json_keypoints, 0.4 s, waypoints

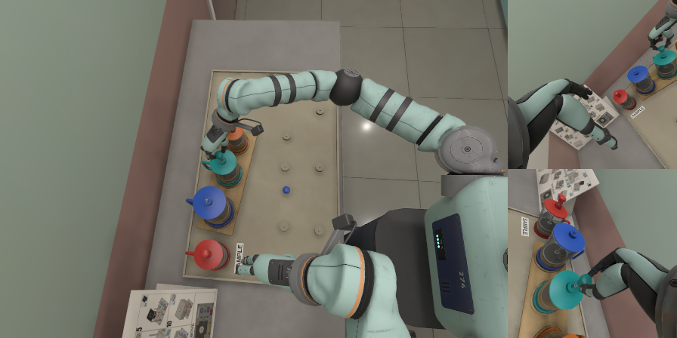R 631 -255 1096, 0 0 -100, 77 64 0, 9, tips 13 25 104, 13 55 105, 6 38 52. L 467 33 1310, 0 0 -100, -100 0 0, 81, tips 13 10 103, 18 -89 104, 3 -90 105. Base. Camera 462 37 1854, 8 -31 -95, -100 -7 -7
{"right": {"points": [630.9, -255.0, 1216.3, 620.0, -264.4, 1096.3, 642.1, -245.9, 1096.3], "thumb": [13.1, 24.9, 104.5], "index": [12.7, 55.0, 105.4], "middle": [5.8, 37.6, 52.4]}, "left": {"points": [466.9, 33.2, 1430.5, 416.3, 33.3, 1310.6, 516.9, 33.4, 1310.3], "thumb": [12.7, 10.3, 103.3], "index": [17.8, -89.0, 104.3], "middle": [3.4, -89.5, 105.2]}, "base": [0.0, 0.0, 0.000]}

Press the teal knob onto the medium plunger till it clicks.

{"right": {"points": [631.0, -256.2, 1205.1, 623.6, -262.6, 1085.1, 638.9, -249.7, 1085.2], "thumb": [13.4, 31.6, 103.0], "index": [13.7, 48.4, 104.0], "middle": [5.8, 37.6, 53.4]}, "left": {"points": [466.9, 33.3, 1430.5, 416.2, 33.4, 1310.6, 516.8, 33.5, 1310.3]}, "base": [0.1, 0.1, 0.000]}
